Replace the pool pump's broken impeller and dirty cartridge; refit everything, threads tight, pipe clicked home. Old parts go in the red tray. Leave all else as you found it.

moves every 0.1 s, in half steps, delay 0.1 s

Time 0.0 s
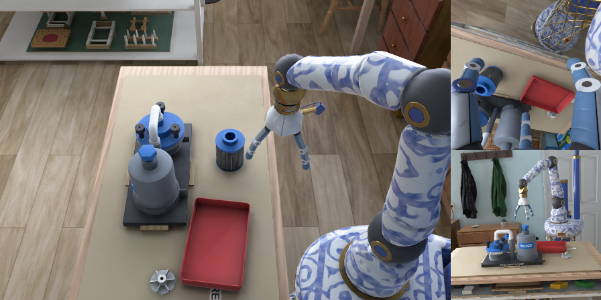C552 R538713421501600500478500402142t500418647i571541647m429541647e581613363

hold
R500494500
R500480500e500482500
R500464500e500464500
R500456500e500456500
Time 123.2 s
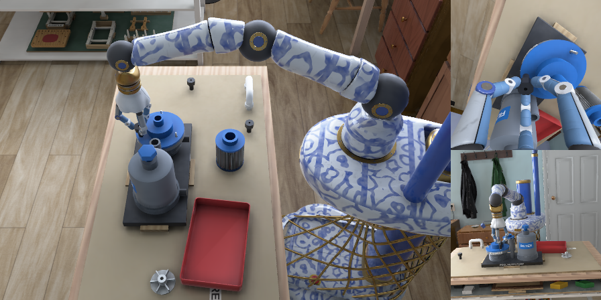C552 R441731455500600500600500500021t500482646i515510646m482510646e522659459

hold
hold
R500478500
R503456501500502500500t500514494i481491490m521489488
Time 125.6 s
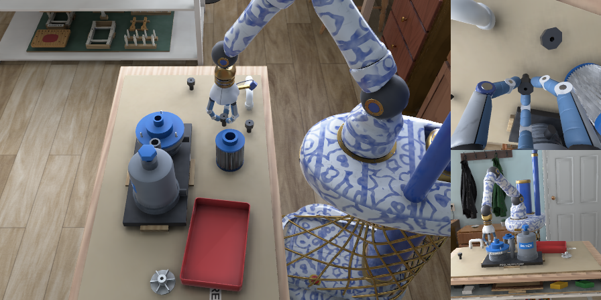C552 R503755486500600500473500404021t500482646i515510646m483510646e552626477

R500512500
Rt499513494i481492490m521490488
hold
hold
R500500500500502500500t500507497i490496496m511495495
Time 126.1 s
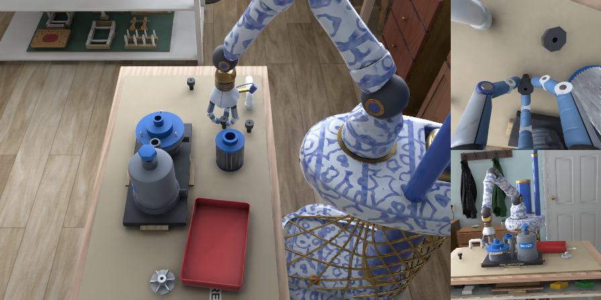C552 R503757486500600500473500404021t500482646i515510646m483510646e550628477

Rt500501500i499500500m500499500
Rt500499500i501500500m499500500
Rt500498500i501501500m499500500
Rt500498500i502501500m499501500
Rt500497500m498501500
R498498501t500492500i508504500m493504500
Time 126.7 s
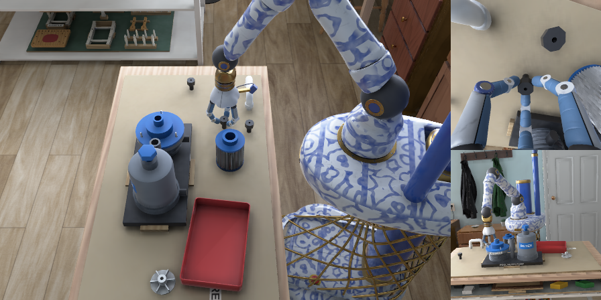C552 R503757486500600500472500404026t500479647i518511647m480511647e550628477

R498492501m494504500
R500478500i506503500m496503500
R499464498500498500500m499501500
R492448494500500500500t500499500
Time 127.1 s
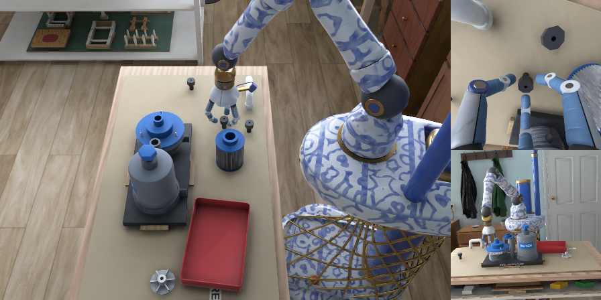C552 R502755486499600500472500404041t500472647i524514647m475514647e551626477

R477438488500504500500
R458438480500506500500
R443442472499508498500
R433444467499512498500
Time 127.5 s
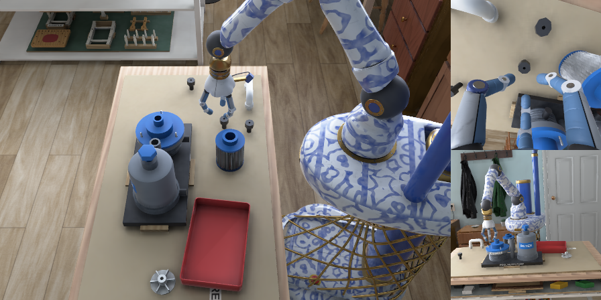C552 R497742483499600500470500405042t500471647i525515647m475515647e554621473

R428442467500512500500
R426440465498512501500
R426444465498512501500
R423452464500512500500
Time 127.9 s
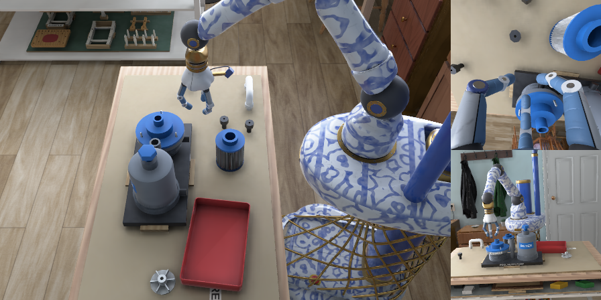C552 R482729476500600500462500408042t500471647i525515647m475515647e550622467

R418460462501512502500
R421474463501510502500
R426482465500510500500
R440490471498508501500
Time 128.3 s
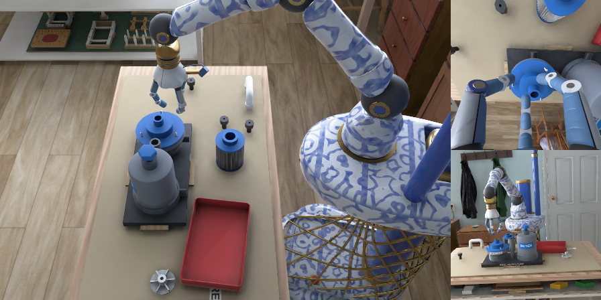C552 R464720467500600500454500411042t500471647i525515647m475515647e541629462

R458494480499506503500
R479496492
hold
hold
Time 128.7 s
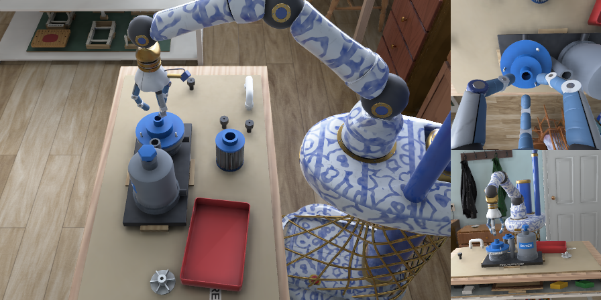C552 R454719463500600500449500414042t500471647i525515647m475515647e534636459

hold
hold
hold
hold
R499514498
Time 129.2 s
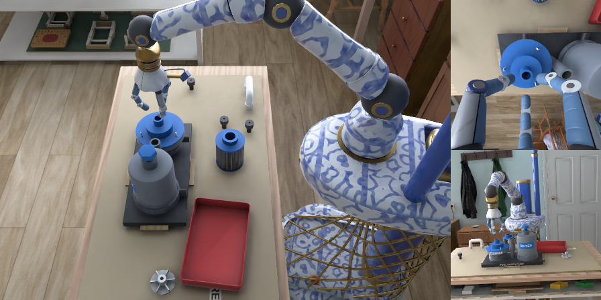C552 R454719463500600500449500414042t500471647i525515647m475515647e534636459

R499530498
R497542499
R498548501
R500542500
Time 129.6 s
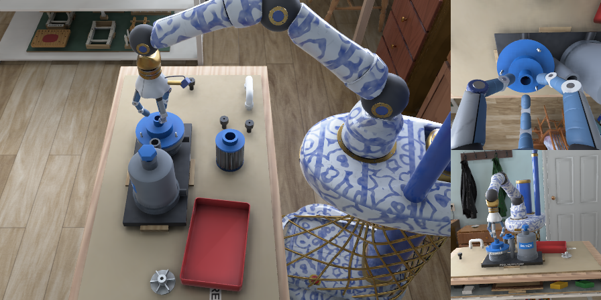C552 R454727462500600500449500414042t500471647i525515647m475515647e532639460

R500530500
R500514500
hold
hold
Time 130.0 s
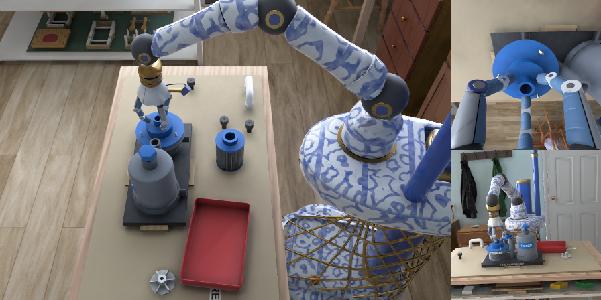C552 R454732462500600500449500414042t500471647i525515647m475515647e531640460

hold
Rt500505500i495497500m505497500
R500498500500502500500
Rt500505500m505497500
Rt500505500i495497500m505497500
Rt500505500i495497500m505497500
